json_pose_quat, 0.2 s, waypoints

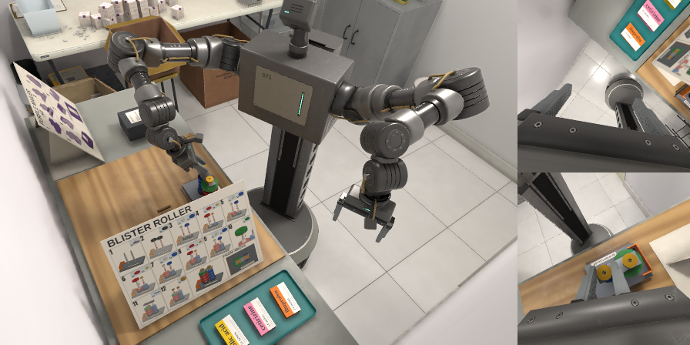R 423 -132 160, -44 37 -82, 65 76 0, 26. L 479 415 315, 0 0 -100, 0 -100 0, 110. Base. Camera 1083 397 1090, -60 -28 -75, -50 86 8
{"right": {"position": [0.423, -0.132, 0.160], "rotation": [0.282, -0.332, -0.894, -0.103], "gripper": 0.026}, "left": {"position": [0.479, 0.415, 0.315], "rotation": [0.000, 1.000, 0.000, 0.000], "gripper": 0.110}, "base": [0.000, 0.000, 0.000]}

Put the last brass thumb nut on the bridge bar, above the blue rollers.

{"right": {"position": [0.423, -0.132, 0.156], "rotation": [0.280, -0.334, -0.894, -0.107], "gripper": 0.000}, "base": [0.000, 0.000, -0.001]}
